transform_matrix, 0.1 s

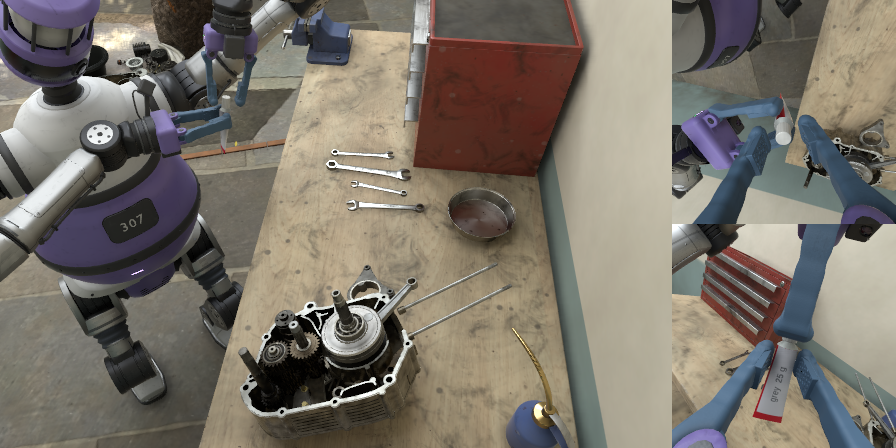R 300 205 315, 20 98 -6, 97 -19 17, 23. L 298 227 353, 10 -31 -94, 36 89 -26, 32. Camera 1068 -105 961, -51 38 -77, 61 79 -1
right matrix: -0.153 0.968 0.198 0.300 0.096 -0.185 0.978 0.205 0.984 0.169 -0.064 0.315; gripper: 0.023
left matrix: -0.926 0.364 0.100 0.298 0.318 0.895 -0.313 0.227 -0.203 -0.258 -0.945 0.353; gripper: 0.032

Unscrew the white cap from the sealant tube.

right matrix: -0.154 0.968 0.199 0.300 0.095 -0.186 0.978 0.205 0.984 0.169 -0.063 0.315; gripper: 0.021
left matrix: -0.926 0.364 0.099 0.299 0.318 0.894 -0.314 0.226 -0.203 -0.260 -0.944 0.349
